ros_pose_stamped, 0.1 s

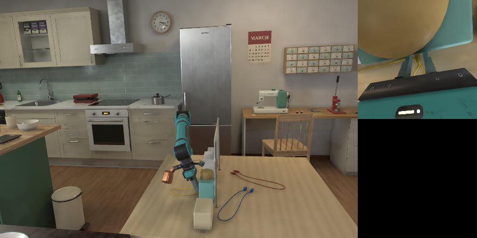R 1031 -78 50, 11 33 -94, 95 -31 1, 30. Base. Camera 2431 -343 776, -97 12 -22, 13 99 -4
pose: {position: {x: 1.0310, y: -0.0785, z: 0.0500}, orientation: {x: -0.796, y: -0.580, z: -0.145, w: 0.100}}
gripper: {position: 0.0297}
base: {forward: 0.0000, left: 0.0000, turn_left: 0.000}

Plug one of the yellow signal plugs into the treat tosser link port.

pose: {position: {x: 1.0309, y: -0.0807, z: 0.0544}, orientation: {x: -0.795, y: -0.580, z: -0.144, w: 0.101}}
base: {forward: -0.0001, left: -0.0001, turn_left: 0.000}
